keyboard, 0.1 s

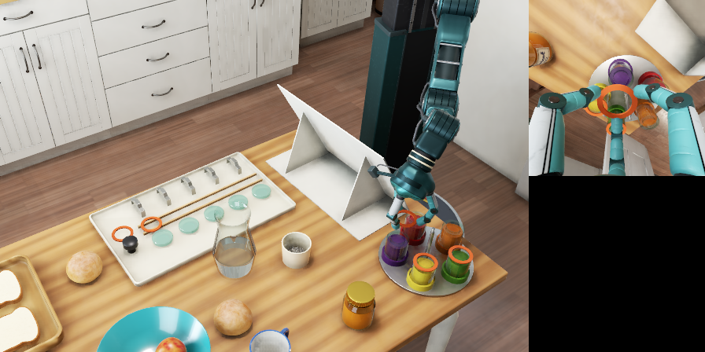R 340 992 1013, 0 100 0, 74 0 68, 53, tips 0 -34 152, 31 18 152, -30 17 152. Base. Camera 1155, 0 65 76, 100 0 0

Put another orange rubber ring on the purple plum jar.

> f15 w3 q1 x15 thumb 0 -2 0 index 1 1 0 middle -2 1 1
